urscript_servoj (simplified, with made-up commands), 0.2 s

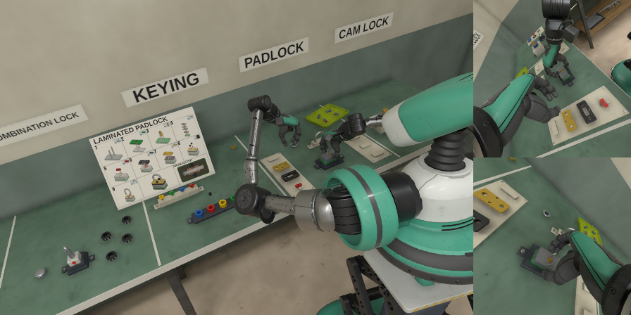R joints 88 26 -86 106 46 -79 71, 515 25 907, 1 -1 -100, 98 19 1, 44, tips 15 17 124, 24 76 125, 7 76 125, -10 39 65, -22 39 59. L joints 63 43 -27 94 90 -98 -40, 512 198 1020, 1 0 -100, -20 98 -1, 19, tips 15 -30 124, 24 -64 126, 6 -64 125, -10 -40 66, -22 -39 59. Torso joints 227. Camera -357 510 1701, 78 -9 -62, -22 -97 -13
right: servoj([1.5398, 0.4619, -1.5084, 1.8496, 0.7978, -1.3713, 1.2393])
right: rq_move(138)
right: set_thumb([0.015, 0.017, 0.124])
right: set_index([0.024, 0.076, 0.125])
right: set_middle([0.007, 0.076, 0.125])
right: set_ring([-0.010, 0.039, 0.065])
right: set_little([-0.022, 0.039, 0.059])
left: servoj([1.0975, 0.7496, -0.4701, 1.6464, 1.5726, -1.7138, -0.6928])
left: rq_move(205)
left: set_thumb([0.015, -0.030, 0.124])
left: set_index([0.024, -0.064, 0.126])
left: set_middle([0.006, -0.064, 0.125])
left: set_ring([-0.010, -0.040, 0.066])
left: set_little([-0.022, -0.039, 0.059])
set_torso([0.227])

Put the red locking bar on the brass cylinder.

right: servoj([1.5713, 0.4625, -1.5119, 1.8538, 0.8262, -1.3766, 1.2416])
right: rq_move(135)
right: set_thumb([0.015, 0.015, 0.124])
right: set_index([0.024, 0.077, 0.125])
right: set_middle([0.007, 0.078, 0.125])
right: set_little([-0.021, 0.040, 0.059])
left: servoj([1.0686, 0.7691, -0.4574, 1.6853, 1.5812, -1.7048, -0.6818])
left: rq_move(161)
left: set_thumb([0.015, -0.021, 0.124])
left: set_index([0.024, -0.073, 0.126])
left: set_middle([0.006, -0.073, 0.125])
left: set_little([-0.021, -0.039, 0.059])
